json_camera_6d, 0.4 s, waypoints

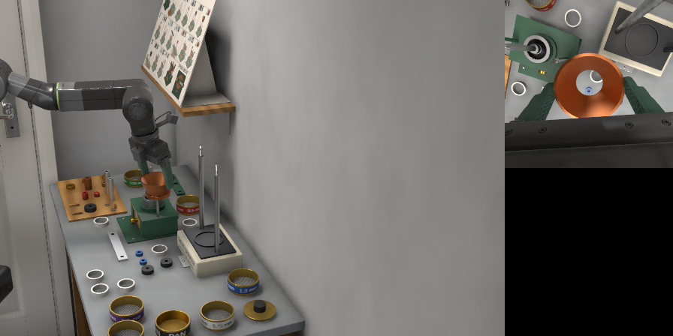R -254 27 1783, 14 82 55, 72 30 -62, 92. Base. Camera 989, 2 -91 -42
{"arm": {"position": [-0.254, 0.027, 1.783], "rotation": [0.676, -0.485, 0.555, 0.724, 0.298, -0.622], "gripper": 0.092}, "base": [0.000, 0.000, 0.000]}

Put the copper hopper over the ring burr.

{"arm": {"position": [-0.282, -0.063, 1.855], "rotation": [0.618, -0.510, 0.599, 0.777, 0.276, -0.566], "gripper": 0.082}, "base": [0.000, 0.000, 0.000]}
